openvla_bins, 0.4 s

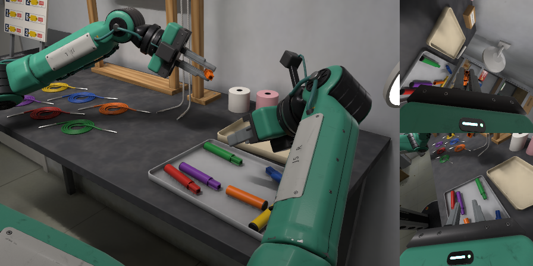R 77 10 705, -55 28 79, 80 -12 59, 29. L 18 -134 848, 87 50 -1, 46 -82 -34, 12. Camera 435, -1 -89 -45

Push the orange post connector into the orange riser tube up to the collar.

139 177 109 140 104 87 67 128 128 128 128 128 128 0
